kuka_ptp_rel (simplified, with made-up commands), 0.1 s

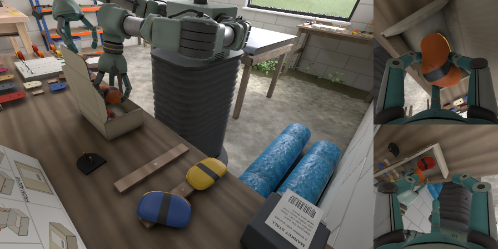R joints 111 35 -93 89 -91 97 -11, 524 -110 1030, 2 37 -93, -80 -55 -23, 73, tips 0 -44 147, 39 22 147, -39 23 147. L joints 98 22 -92 103 -128 106 53, 511 57 900, 20 0 -98, 98 10 20, 54, tips 0 35 147, 30 -18 147, -30 -17 147. Torso joints 261. Base. Camera 768 664 1242, -59 -55 -59, -71 70 6

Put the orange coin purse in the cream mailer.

R: GRIP(73.1)
L: PTP_REL {A1 -1.22, A2 -0.55, A3 -0.63, A4 -0.72, A5 -0.80, A6 -0.95, A7 -0.10}
L: GRIP(51.6)
